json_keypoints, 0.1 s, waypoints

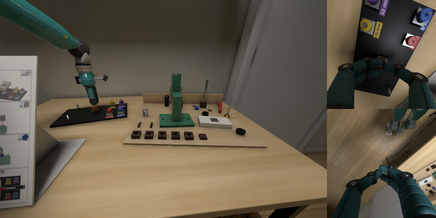R 332 -272 335, 0 1 -100, 0 100 1, 0, tips 0 -7 145, 12 3 146, -12 3 146. L 369 613 56, -1 0 -100, -37 -93 0, 2, tips 0 11 130, 12 -6 131, -12 -10 131. Base. Head 37 26. Camera 181 55 265, 72 54 -44, 60 -80 0
{"right": {"points": [332.6, -272.8, 454.8, 332.4, -282.1, 334.8, 332.3, -262.1, 334.9], "thumb": [0.0, -7.2, 144.9], "index": [11.5, 3.0, 146.2], "middle": [-11.5, 3.0, 146.2]}, "left": {"points": [369.9, 612.8, 175.9, 365.0, 602.6, 55.9, 373.2, 623.1, 55.9], "thumb": [0.0, 11.0, 129.7], "index": [11.5, -6.3, 130.8], "middle": [-11.5, -10.1, 130.8]}, "base": [0.0, 0.0, 0.000], "head": [0.644, 0.454]}

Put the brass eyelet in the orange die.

{"right": {"points": [331.7, -272.1, 456.2, 331.9, -282.5, 336.2, 331.9, -261.7, 336.2], "thumb": [0.0, -6.2, 144.5], "index": [11.5, 1.6, 145.7], "middle": [-11.5, 1.6, 145.7]}, "left": {"points": [368.7, 612.3, 175.2, 364.4, 603.5, 55.2, 371.9, 622.1, 55.2], "thumb": [0.0, 8.9, 128.5], "index": [11.5, -6.4, 131.1], "middle": [-11.5, -6.1, 128.8]}, "base": [0.0, 0.1, 0.000], "head": [0.637, 0.449]}
